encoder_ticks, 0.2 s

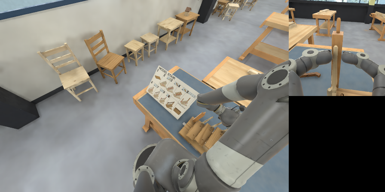R joints -2 33 13 128 -119 124 -150, 443 -177 331, -6 -100 -5, -100 6 -1, 15, tips 0 -20 158, 30 125 157, 0 18 160, -30 124 157. Torso joints 871. Base. Camera -5 200 866, 42 33 -84, 62 -78 0
2027,2428,2198,3502,695,3454,346,15,0,-20,158,30,125,157,0,18,160,-30,124,157,871,0,0,2048

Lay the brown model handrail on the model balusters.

2018,2423,2198,3500,700,3460,338,15,0,-20,158,30,124,157,0,18,160,-30,125,157,871,0,0,2048
